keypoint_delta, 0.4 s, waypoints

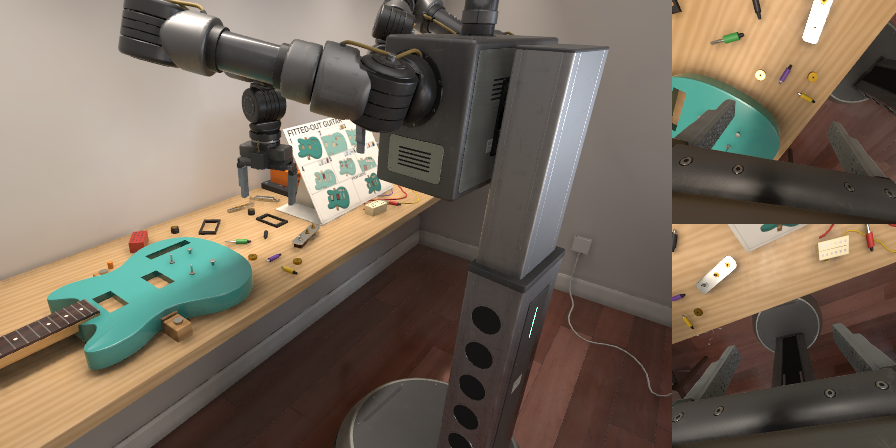R 112 296 1124, 0 100 0, 70 0 72, 110. L -148 378 950, 0 100 0, 94 0 -33, 110. Base. Camera 560, 1 43 90, 100 -3 0

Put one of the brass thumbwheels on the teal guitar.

R500500500 L483541507463501515537501485
